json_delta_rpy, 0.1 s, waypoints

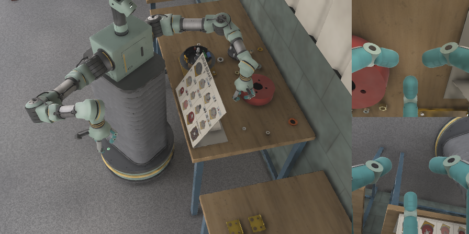R 380 -452 271, 0 0 -100, -64 77 0, 50, tips 0 -33 147, 29 16 147, -28 17 147. L 608 274 130, 0 0 -100, -9 -100 0, 30, tips 0 23 133, 20 -11 133, -20 -12 133. Base. Camera 1152 -839 1518, -41 45 -80, 74 67 0

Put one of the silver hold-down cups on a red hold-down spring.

{"right": {"position": {"x": 0.7, "y": 0.3, "z": -0.1}, "rotation": {"roll": 0.3, "pitch": -0.3, "yaw": -0.4}, "thumb": {"thumb_x": 0.0, "thumb_y": -0.8, "thumb_z": 0.1}, "index": {"index_x": -0.4, "index_y": 0.4, "index_z": 0.1}, "middle": {"middle_x": 0.5, "middle_y": 0.0, "middle_z": 0.0}}, "left": {"position": {"x": -0.8, "y": 1.3, "z": -0.6}, "rotation": {"roll": 0.1, "pitch": 0.0, "yaw": 0.8}, "thumb": {"thumb_x": 0.0, "thumb_y": -0.2, "thumb_z": 0.0}, "index": {"index_x": 0.4, "index_y": -0.7, "index_z": -0.3}, "middle": {"middle_x": 0.1, "middle_y": 0.1, "middle_z": 0.6}}, "base": {"forward": 55.1, "left": -36.2, "turn_left": 0.0}}
